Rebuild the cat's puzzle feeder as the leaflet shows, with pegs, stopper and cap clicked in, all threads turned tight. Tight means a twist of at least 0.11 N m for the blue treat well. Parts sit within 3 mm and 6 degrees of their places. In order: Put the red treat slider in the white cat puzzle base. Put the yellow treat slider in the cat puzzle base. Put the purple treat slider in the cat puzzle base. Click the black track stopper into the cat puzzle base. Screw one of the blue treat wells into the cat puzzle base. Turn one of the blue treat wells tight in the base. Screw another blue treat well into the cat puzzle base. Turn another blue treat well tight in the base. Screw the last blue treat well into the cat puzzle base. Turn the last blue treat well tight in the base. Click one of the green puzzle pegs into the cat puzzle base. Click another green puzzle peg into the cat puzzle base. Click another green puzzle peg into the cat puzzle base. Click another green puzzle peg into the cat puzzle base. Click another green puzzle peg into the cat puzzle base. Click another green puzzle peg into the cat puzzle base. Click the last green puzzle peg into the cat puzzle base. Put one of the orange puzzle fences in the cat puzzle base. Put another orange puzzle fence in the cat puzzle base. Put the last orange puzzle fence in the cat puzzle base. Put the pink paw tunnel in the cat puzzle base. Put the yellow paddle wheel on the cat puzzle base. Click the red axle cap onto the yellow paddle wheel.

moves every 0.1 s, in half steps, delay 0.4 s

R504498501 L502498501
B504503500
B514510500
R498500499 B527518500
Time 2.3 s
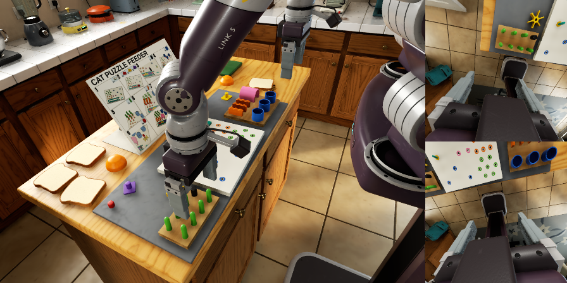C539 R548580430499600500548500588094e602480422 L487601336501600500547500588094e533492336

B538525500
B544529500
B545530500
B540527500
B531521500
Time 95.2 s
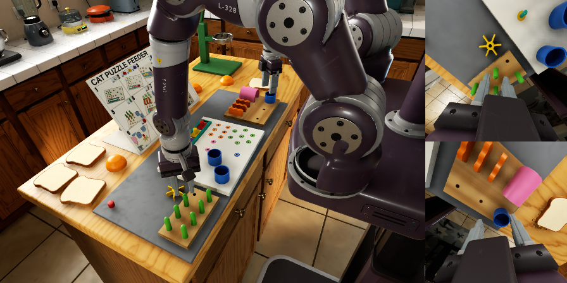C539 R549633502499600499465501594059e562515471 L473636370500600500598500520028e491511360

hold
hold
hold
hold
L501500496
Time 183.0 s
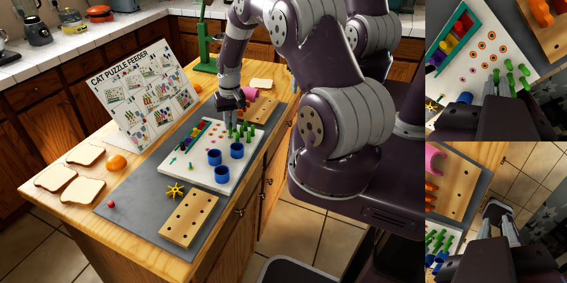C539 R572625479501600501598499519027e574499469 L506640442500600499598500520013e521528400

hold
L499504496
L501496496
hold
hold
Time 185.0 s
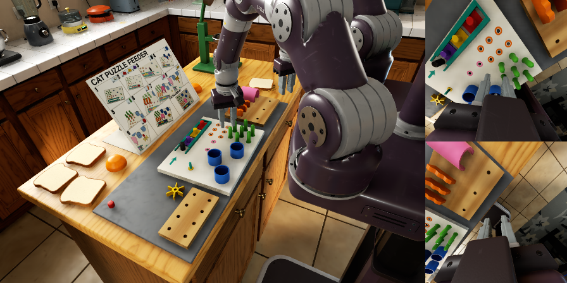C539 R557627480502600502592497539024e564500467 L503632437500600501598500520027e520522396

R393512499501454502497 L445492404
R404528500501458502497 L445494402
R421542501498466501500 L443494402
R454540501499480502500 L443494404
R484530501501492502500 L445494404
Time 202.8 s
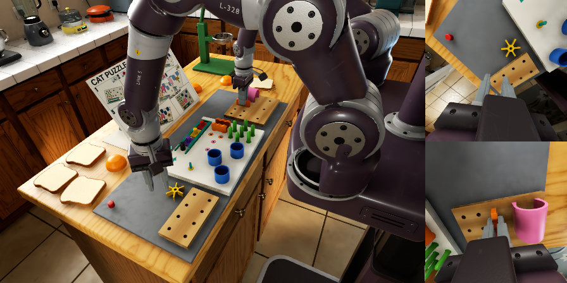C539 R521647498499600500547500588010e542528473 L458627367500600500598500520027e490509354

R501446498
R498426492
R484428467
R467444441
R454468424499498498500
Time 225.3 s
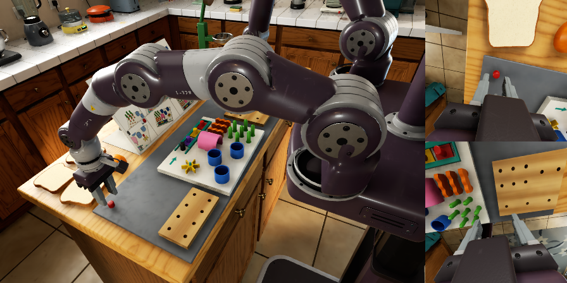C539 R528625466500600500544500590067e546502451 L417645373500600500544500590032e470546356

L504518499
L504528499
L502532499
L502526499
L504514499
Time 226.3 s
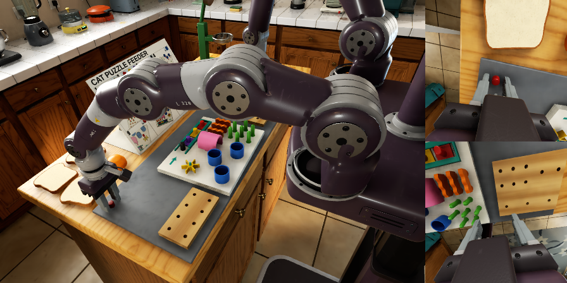C539 R528625466500600500544500590067e546502451 L417653374500600500544500590032e470552357

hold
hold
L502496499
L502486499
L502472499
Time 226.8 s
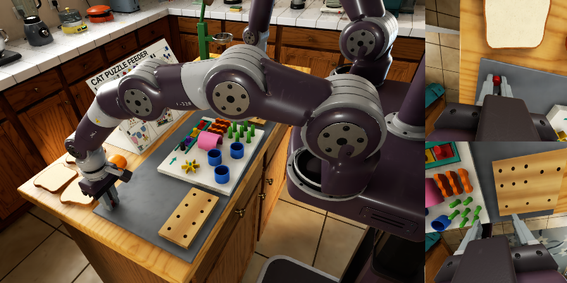C539 R528625466500600500544500590067e546502451 L417653374500600500544500590017e470553357

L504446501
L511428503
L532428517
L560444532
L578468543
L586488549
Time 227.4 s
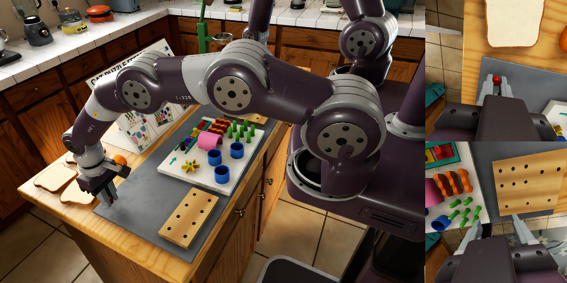C539 R528625466500600500544500590067e546502451 L417648374499600500544500590017e470547357

L591498552
L593498551
L593498551
L591500552
L591500552
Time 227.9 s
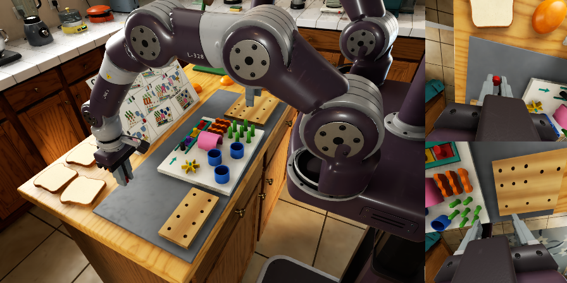C539 R528625466500600500544500590067e546502451 L433636382499600500544501590017e478529362

L589498552
L586498547
L575500540501500498500
L552506528
L529510514
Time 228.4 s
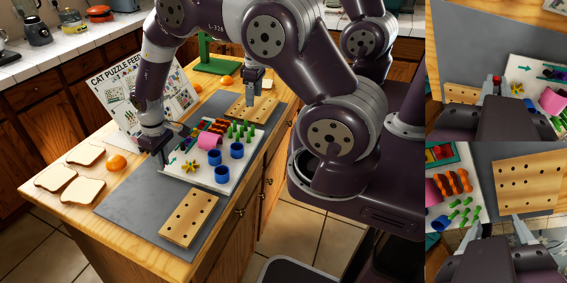C539 R528625466500600500544500590067e546502451 L457636395499600499544501590017e490521372

L512508505
L504502501
hold
hold
hold
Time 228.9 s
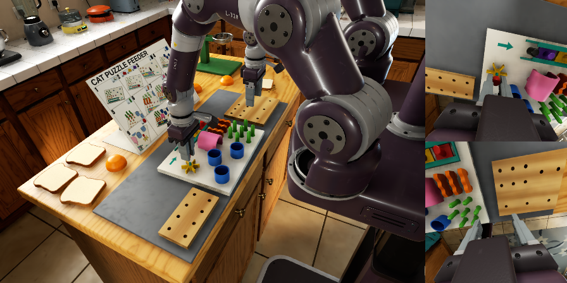C539 R528625466500600500544500590067e546502451 L473637404500600499544501590017e498520379

hold
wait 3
L501508498
L503520495
L503524495
L501522498
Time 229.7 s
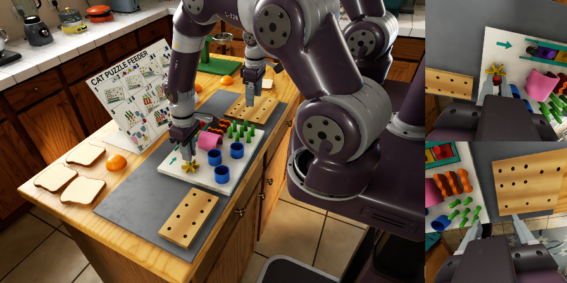C539 R528625466500600500544500590067e546502451 L473637404500600500544500590017e498520379

L499520498
L501518498
L501514498
L501514498
L501514498
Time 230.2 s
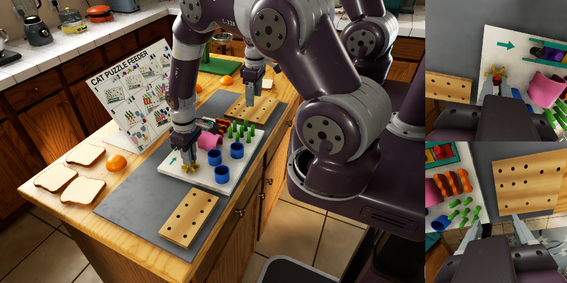C539 R528625466500600500544500590067e546502451 L473643404500600499544500590017e497524380

hold
hold
L501504498
L501496498
L501494498
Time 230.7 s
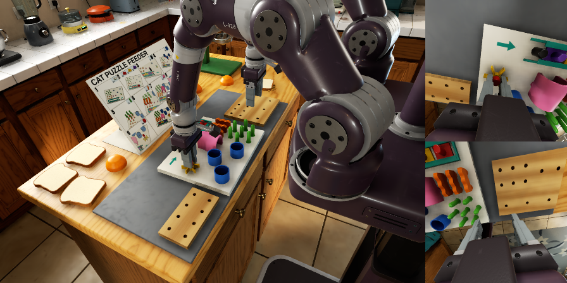C539 R528625466500600500544500590067e545502451 L474644404499600500544500590017e497526381

hold
hold
hold
hold
R508494506 L501494498500500500515
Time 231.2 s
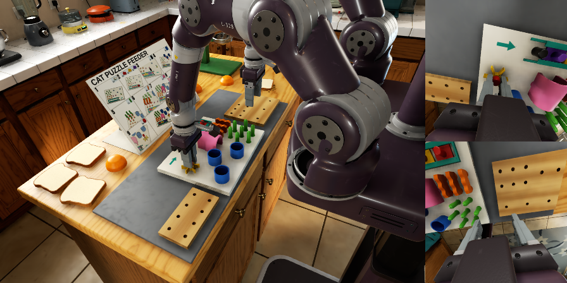C539 R527625467500600500544500590067e546502451 L474644404500600500544500590017e497525381

R515486516 L501492498
R528478531 L501484498
R536472541 L501476496500500500503
R530476537 L495456485
R522484523 L488442466498500501506
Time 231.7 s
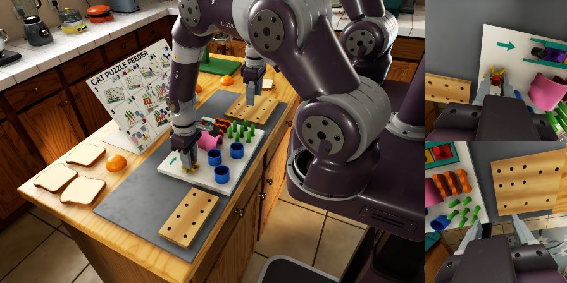C539 R529624468500600500544500590067e546502451 L473644404500600500544500590032e497525380

R509490510 L476446442
L467458420500500500506
L462464411
R501498498 L462466411498500501507
L462466411
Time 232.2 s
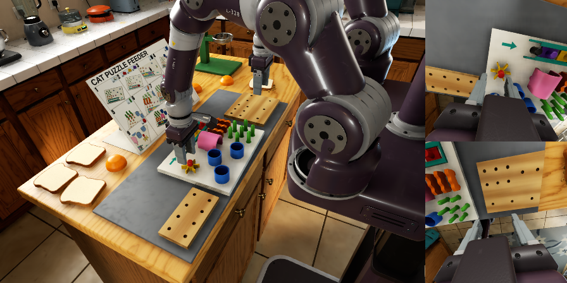C539 R536619476499600500544500590067e554498454 L471633400499600500544500590041e498517376

L465464412498500499505
L467466418
R501498498 L471472427
L479480446498500501500
L488488466
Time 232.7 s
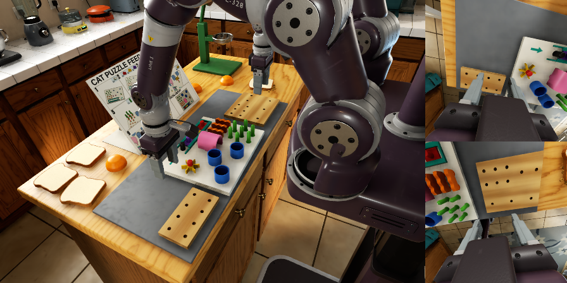C539 R536619476500600500544500590067e554498455 L461624377500600501544500590059e494508361

L495494483
hold
hold
hold
hold
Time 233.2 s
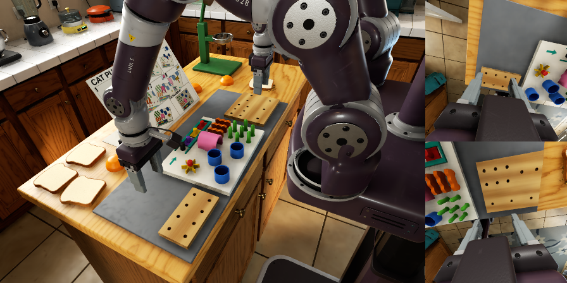C539 R536619476500600500544500590067e554498454 L454618364500600500544500590059e493504350

hold
hold
hold
hold
hold
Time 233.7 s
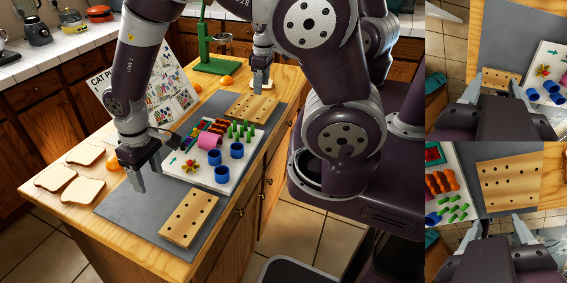C539 R536619476500600500544500590067e554498454 L454618363500600500544500590059e493504350

hold
hold
hold
hold
hold
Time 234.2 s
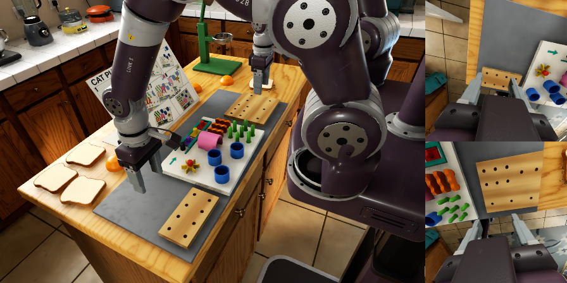C539 R536619476500600500544500590067e554498454 L454618363500600500544500590059e493504350

done
